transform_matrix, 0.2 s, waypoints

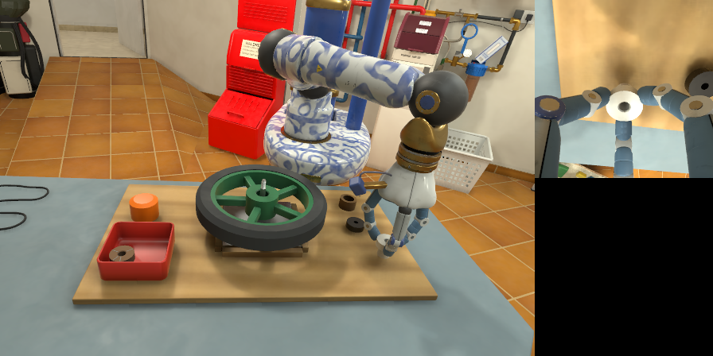R 585 188 908, 0 0 -100, -100 10 0, 29, tips 0 -23 146, 21 11 146, -18 10 146. Camera 1090 33 1277, -86 -12 -49, -18 98 9
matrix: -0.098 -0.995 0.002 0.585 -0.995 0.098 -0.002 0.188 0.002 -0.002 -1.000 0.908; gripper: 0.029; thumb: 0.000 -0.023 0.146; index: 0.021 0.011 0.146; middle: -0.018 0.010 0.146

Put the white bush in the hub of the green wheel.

matrix: -0.098 -0.995 0.002 0.585 -0.995 0.098 -0.003 0.187 0.002 -0.003 -1.000 0.942; gripper: 0.013; thumb: 0.000 -0.009 0.139; index: 0.002 0.001 0.136; middle: 0.000 0.000 0.136
